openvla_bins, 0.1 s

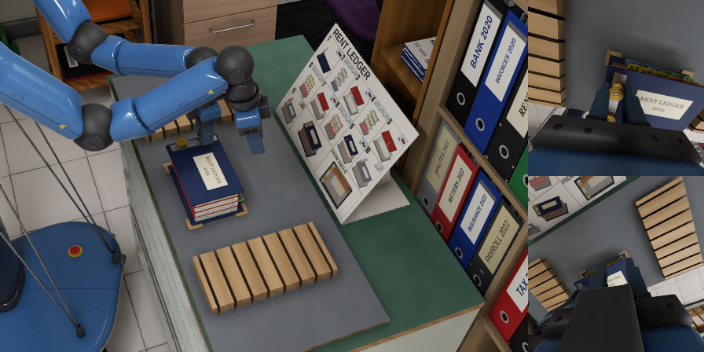R -17 -75 1484, 18 62 76, 9 76 -64, 34. L -144 -99 1660, -5 66 75, 42 69 -58, 24. Base. Camera 1309, 5 -66 -75

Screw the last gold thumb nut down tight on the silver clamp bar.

128 128 128 128 128 128 92 128 128 128 126 155 159 0 128 128 128
